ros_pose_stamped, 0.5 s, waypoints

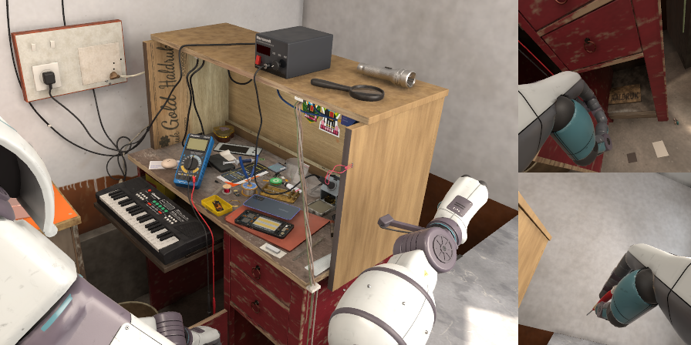R 979 -312 1024, 83 22 -52, 55 -14 82, 0, tips 22 43 153, 24 70 155, 9 56 79. L 569 79 467, 5 -9 -100, -89 -45 0, 0, tips 24 -50 132, 28 -66 135, 9 -55 84. Base. Camera 19 -733 1592, 58 66 -47, 76 -65 3
right_pose: {position: {x: 0.9794, y: -0.3124, z: 1.0236}, orientation: {x: 0.622, y: 0.610, z: 0.427, w: 0.242}}
right_gripper: {position: 0.0000}
right_thumb: {thumb_x: 0.0219, thumb_y: 0.0430, thumb_z: 0.1529}
right_index: {index_x: 0.0243, index_y: 0.0700, index_z: 0.1550}
right_middle: {middle_x: 0.0088, middle_y: 0.0557, middle_z: 0.0787}
left_pose: {position: {x: 0.5693, y: 0.0787, z: 0.4672}, orientation: {x: 0.851, y: -0.523, z: 0.043, w: 0.025}}
left_gripper: {position: 0.0000}
left_thumb: {thumb_x: 0.0242, thumb_y: -0.0497, thumb_z: 0.1323}
left_index: {index_x: 0.0278, index_y: -0.0660, index_z: 0.1345}
left_middle: {middle_x: 0.0088, middle_y: -0.0549, middle_z: 0.0835}
base: {forward: 0.0000, left: 0.0000, turn_left: 0.000}

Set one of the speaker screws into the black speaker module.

right_pose: {position: {x: 0.9794, y: -0.3117, z: 1.0245}, orientation: {x: 0.623, y: 0.611, z: 0.426, w: 0.241}}
right_thumb: {thumb_x: 0.0233, thumb_y: 0.0520, thumb_z: 0.1502}
right_index: {index_x: 0.0257, index_y: 0.0621, index_z: 0.1527}
left_pose: {position: {x: 0.5674, y: 0.0779, z: 0.4903}, orientation: {x: 0.851, y: -0.523, z: 0.043, w: 0.024}}
left_thumb: {thumb_x: 0.0244, thumb_y: -0.0514, thumb_z: 0.1314}
left_index: {index_x: 0.0278, index_y: -0.0643, index_z: 0.1336}
left_middle: {middle_x: 0.0088, middle_y: -0.0548, middle_z: 0.0841}
base: {forward: 0.0000, left: 0.0001, turn_left: 0.000}
